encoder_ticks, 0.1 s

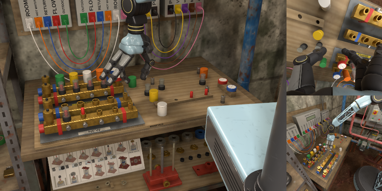R joints -12 55 20 83 -18 46 -78, 759 340 121, -2 5 -100, -43 90 5, 47, tips 0 -36 176, 30 125 157, 0 34 178, -30 124 157. Torso joints 589. Camera -328 396 630, 88 -7 -48, -9 -100 -2
1908,2669,2275,2989,1840,2572,1156,47,0,-36,176,30,125,157,0,34,178,-30,124,157,589

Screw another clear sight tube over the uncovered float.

1964,2701,2322,2943,1788,2616,955,47,0,-36,176,30,124,157,0,34,178,-30,124,158,589
